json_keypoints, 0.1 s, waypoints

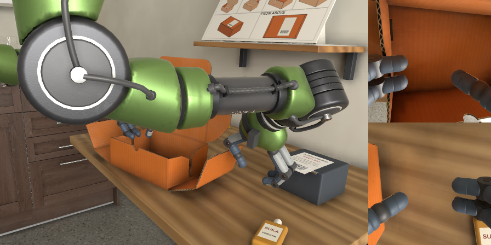R 453 -274 872, 31 20 -93, 3 -98 -21, 44, tips 0 -31 130, 12 30 131, -12 30 131. L 464 68 870, 12 -24 -96, -7 -97 24, 44, tips 0 31 129, 12 -30 131, -12 -30 130. Base. Camera -99 -521 1135, 76 60 -26, 63 -78 3
{"right": {"points": [416.1, -298.4, 983.9, 452.2, -242.6, 879.0, 454.0, -305.1, 865.9], "thumb": [0.0, -30.8, 129.6], "index": [11.5, 30.1, 130.9], "middle": [-11.5, 30.3, 131.1]}, "left": {"points": [449.0, 96.9, 985.7, 461.3, 37.0, 877.7, 465.9, 98.6, 862.7], "thumb": [0.0, 30.8, 129.2], "index": [11.5, -30.0, 130.8], "middle": [-11.5, -29.9, 130.5]}, "base": [0.0, 0.0, 0.000]}

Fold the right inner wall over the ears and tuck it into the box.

{"right": {"points": [418.9, -269.1, 941.4, 454.8, -206.3, 840.3, 457.8, -269.0, 823.3], "thumb": [0.0, -31.4, 129.5], "index": [11.5, 30.2, 130.8], "middle": [-11.5, 30.1, 131.1]}, "left": {"points": [451.8, 99.8, 976.3, 460.8, 35.1, 870.1, 466.0, 100.6, 852.4], "thumb": [0.0, 30.5, 129.2], "index": [11.5, -35.9, 134.4], "middle": [-11.5, -32.0, 132.2]}, "base": [0.7, -0.4, 0.001]}
